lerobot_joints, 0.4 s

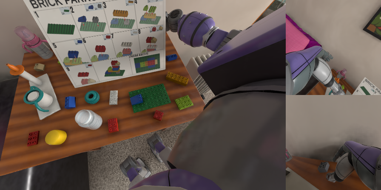R joints 54 55 -24 68 127 -37 -16, 606 -350 29, 26 79 -55, 96 -23 14, 26, tips 15 18 125, 15 75 125, 7 44 74, -10 40 66. L joints 25 54 56 127 94 -74 66, 418 336 355, 41 -83 -39, -90 -43 -4, 96, tips 15 12 123, 21 -106 124, 4 -106 125, -13 -107 122. Torso joints 356. Base. Head -40 66. Camera 153 -38 431, 31 -26 -91, -64 -77 0
{"right_j1.pos": 53.7, "right_j2.pos": 54.9, "right_j3.pos": -24.5, "right_j4.pos": 68.4, "right_j5.pos": 127.0, "right_j6.pos": -37.0, "right_j7.pos": -16.3, "right_grip.pos": 28, "right_thumb_x.pos": 14.7, "right_thumb_y.pos": 18.1, "right_thumb_z.pos": 124.7, "right_index_x.pos": 14.8, "right_index_y.pos": 75.3, "right_index_z.pos": 125.5, "right_middle_x.pos": 6.5, "right_middle_y.pos": 43.8, "right_middle_z.pos": 74.1, "right_ring_x.pos": -10.0, "right_ring_y.pos": 40.4, "right_ring_z.pos": 65.9, "left_j1.pos": 25.0, "left_j2.pos": 54.5, "left_j3.pos": 56.2, "left_j4.pos": 127.1, "left_j5.pos": 94.0, "left_j6.pos": -74.3, "left_j7.pos": 66.1, "left_grip.pos": 100, "left_thumb_x.pos": 15.0, "left_thumb_y.pos": 12.0, "left_thumb_z.pos": 123.1, "left_index_x.pos": 21.1, "left_index_y.pos": -105.6, "left_index_z.pos": 124.2, "left_middle_x.pos": 4.0, "left_middle_y.pos": -106.2, "left_middle_z.pos": 125.3, "left_ring_x.pos": -12.5, "left_ring_y.pos": -106.9, "left_ring_z.pos": 121.5, "t1.pos": 355.6, "forward.pos": 0.0, "left.pos": 0.0, "turn_left.pos": 0.0, "pan.pos": -39.9, "tilt.pos": 66.0}

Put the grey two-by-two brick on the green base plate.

{"right_j1.pos": 56.3, "right_j2.pos": 51.9, "right_j3.pos": -27.6, "right_j4.pos": 68.9, "right_j5.pos": 123.2, "right_j6.pos": -33.7, "right_j7.pos": -13.6, "right_grip.pos": 27, "right_thumb_x.pos": 14.4, "right_thumb_y.pos": 17.6, "right_thumb_z.pos": 124.6, "right_index_x.pos": 15.5, "right_index_y.pos": 74.9, "right_index_z.pos": 125.4, "right_middle_x.pos": 5.7, "right_middle_y.pos": 43.4, "right_middle_z.pos": 73.5, "right_ring_x.pos": -10.0, "right_ring_y.pos": 40.5, "right_ring_z.pos": 65.3, "left_j1.pos": 25.0, "left_j2.pos": 54.5, "left_j3.pos": 56.2, "left_j4.pos": 127.1, "left_j5.pos": 94.0, "left_j6.pos": -74.3, "left_j7.pos": 66.1, "left_grip.pos": 100, "left_thumb_x.pos": 15.0, "left_thumb_y.pos": 12.0, "left_thumb_z.pos": 123.1, "left_index_x.pos": 21.1, "left_index_y.pos": -105.6, "left_index_z.pos": 124.2, "left_middle_x.pos": 4.0, "left_middle_y.pos": -106.2, "left_middle_z.pos": 125.3, "left_ring_x.pos": -12.6, "left_ring_y.pos": -106.9, "left_ring_z.pos": 121.5, "t1.pos": 355.6, "forward.pos": 0.0, "left.pos": 0.0, "turn_left.pos": 0.0, "pan.pos": -39.8, "tilt.pos": 66.0}
